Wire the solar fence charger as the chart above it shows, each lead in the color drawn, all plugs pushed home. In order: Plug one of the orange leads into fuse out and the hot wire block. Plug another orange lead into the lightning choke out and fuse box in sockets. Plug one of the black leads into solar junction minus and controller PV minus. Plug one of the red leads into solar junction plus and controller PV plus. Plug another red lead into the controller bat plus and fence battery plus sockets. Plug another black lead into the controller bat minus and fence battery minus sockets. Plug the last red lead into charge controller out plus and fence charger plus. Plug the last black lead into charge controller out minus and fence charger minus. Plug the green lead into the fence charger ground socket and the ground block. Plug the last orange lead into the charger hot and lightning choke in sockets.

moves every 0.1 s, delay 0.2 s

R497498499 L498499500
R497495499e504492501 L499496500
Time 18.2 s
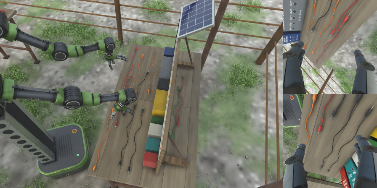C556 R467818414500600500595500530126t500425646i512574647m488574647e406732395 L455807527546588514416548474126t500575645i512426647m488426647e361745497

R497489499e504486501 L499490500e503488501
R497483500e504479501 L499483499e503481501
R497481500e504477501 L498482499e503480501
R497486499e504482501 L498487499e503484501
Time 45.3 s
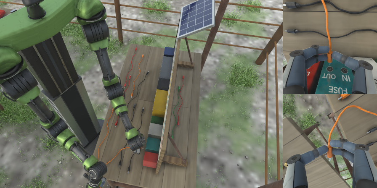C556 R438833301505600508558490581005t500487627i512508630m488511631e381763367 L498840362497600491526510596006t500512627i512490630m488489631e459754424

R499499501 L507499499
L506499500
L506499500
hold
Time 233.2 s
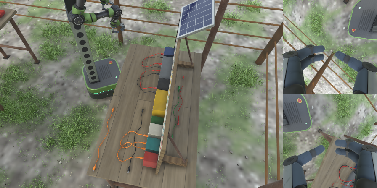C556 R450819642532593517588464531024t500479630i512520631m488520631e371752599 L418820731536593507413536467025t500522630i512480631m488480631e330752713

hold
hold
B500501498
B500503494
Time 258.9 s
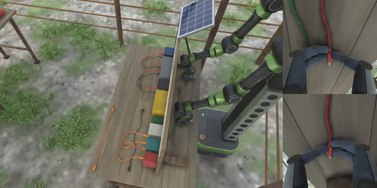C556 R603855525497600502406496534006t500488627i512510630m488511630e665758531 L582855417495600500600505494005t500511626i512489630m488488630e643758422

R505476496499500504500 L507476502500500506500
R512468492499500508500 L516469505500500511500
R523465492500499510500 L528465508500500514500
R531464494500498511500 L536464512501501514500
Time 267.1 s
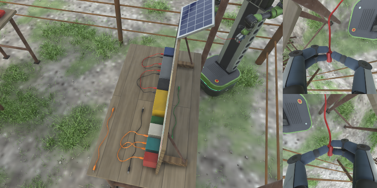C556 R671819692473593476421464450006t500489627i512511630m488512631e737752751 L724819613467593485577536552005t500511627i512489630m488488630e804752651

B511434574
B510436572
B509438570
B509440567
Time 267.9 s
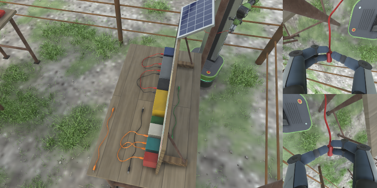C556 R634819694485593467449464422006t500489627i512511630m488512631e671752775 L714819643476593473549536579005t500511627i512489630m488488630e772752710

B507454551
B506458547
B505461544
B504465540
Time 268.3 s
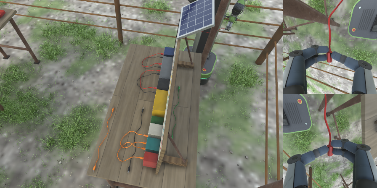C556 R619819690491593465463465414006t500489627i512511630m488512631e644752776 L707819653481593469535536587005t500511627i512489630m488488630e755752728

B504469535
B503473530
B502477526
B502481522
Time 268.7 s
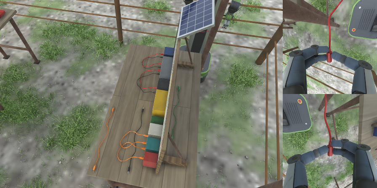C556 R611819686494593465471465411006t500489627i512511630m488512631e626752774 L702819658484593467527536589005t500511627i512489630m488488630e741752739

B502485517
B501489512
B500493507
hold
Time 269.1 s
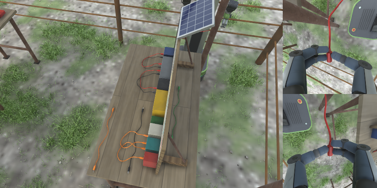C556 R607819684496593464476465410006t500489627i512511630m488512631e617752773 L700819661486593467522536591005t500511627i512489630m488488630e734752744

hold
hold
hold
B500499500
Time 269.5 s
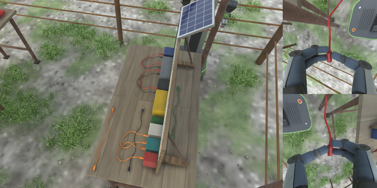C556 R607819684496593464476465410006t500489627i512511630m488512631e616752773 L700819661486593467521536591005t500511627i512489630m488488630e733752744

B500495500
B501489500
B501483501
B501478501
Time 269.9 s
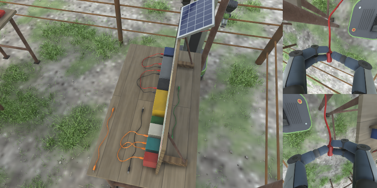C556 R606819684496593464476465410006t500489627i512511630m488512631e614752773 L698820662486593467521536591005t500511627i512489630m488488630e731752745

B501473500
B501468500
B501463501
B502458501
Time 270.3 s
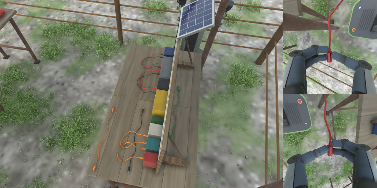C556 R592819687496593464476465410006t500489627i512511630m488512631e603752776 L685819664486593467521536591005t500511627i512489630m488488630e720752747

B502454501
B502450501
B502446501
B502442501
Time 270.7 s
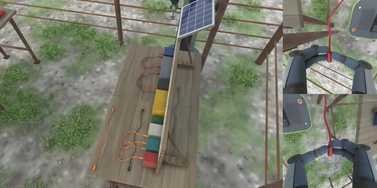C556 R576819690496593464477465409006t500489627i512511630m488512631e584752779 L668819668486593467521536591005t500511627i512489630m488488630e701752751

B502439501
B503436501
B503434501
B502433501
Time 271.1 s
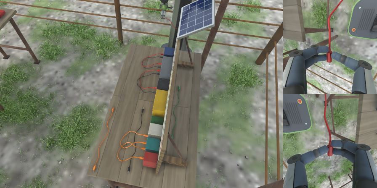C556 R547819696497593464477464409006t500489627i512511630m488512631e558752784 L639819674486593467521536591005t500511627i512489630m488488630e675752756

B502431501
B503430501
B503429501
B503429501
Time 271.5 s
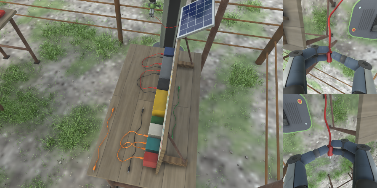C556 R517819702497593464477465409006t500489627i512511630m488512631e529752790 L610819680486593466520536591005t500511627i512489630m488488630e646752762

B503429501
B503431501
B502432501
B502433501
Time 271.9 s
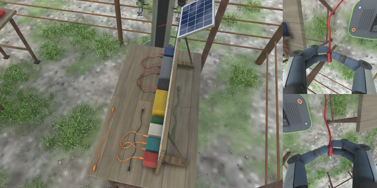C556 R491819706497593464477465409006t500489627i512511630m488512631e499752795 L584819685486593466520536591005t500511627i512489630m488488630e616752768

B503435501
B503438501
B502441501
B502444501
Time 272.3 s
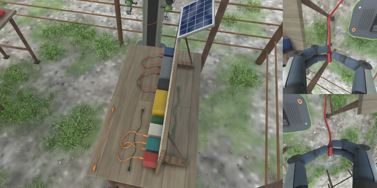C556 R464819712497593464478465409006t500489627i512511630m488512631e471752800 L556819690487593466520536591005t500511627i512489630m488488630e589752774

B502447501
B502451501
B502456500
B502461500
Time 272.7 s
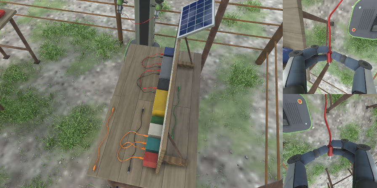C556 R439819716497593464478465409006t500489627i512511630m488512631e448752805 L531819695487593466520536591005t500511627i512489630m488488630e566752778

B501466501
B501470501
B501475500
B501481500
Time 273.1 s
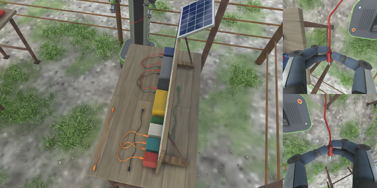C556 R425819719497593464478465409006t500489627i512511630m488512631e433752807 L517819698487593466520536591005t500511627i512489630m488488630e551752781

B500487500
B500492500
hold
hold
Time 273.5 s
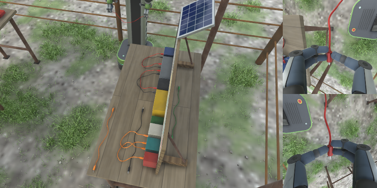C556 R420819720497593464478465409006t500489627i512511630m488512631e427752809 L512819699487593466520536591005t500511627i512489630m488488630e545752782

hold
hold
B500499501
B500497505
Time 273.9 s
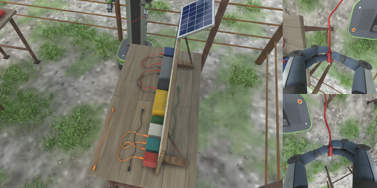C556 R420819719497593464478465409006t500489627i512511630m488512631e427752809 L513819699487593466520536591005t500511627i512489630m488488630e545752782

B499494510
B499491516
B498488521
B498485526
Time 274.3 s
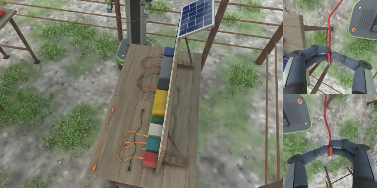C556 R420819719498593464481465409006t500489627i512511630m488512631e424752808 L513819700487593466517536592005t500511627i512489630m488488630e542752785

B498482531
B498480536
B498478540
B497475545
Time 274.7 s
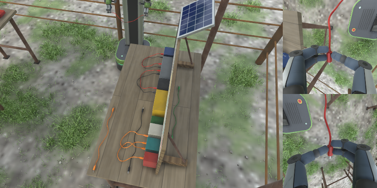C556 R417819715502593464490465407006t500489627i512511630m488512631e414752805 L512819707491593465507536593005t500511627i512489630m488488630e534752793

B497472549
B497469554
B497467558
B497465562
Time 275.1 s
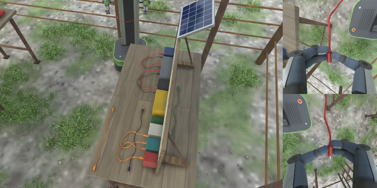C556 R415819711506593465503465407006t500489627i512511630m488512631e398752798 L510819715496593464495536593005t500511627i512489630m488488630e519752804

B497464565
B497462569
B497460572
B497458575
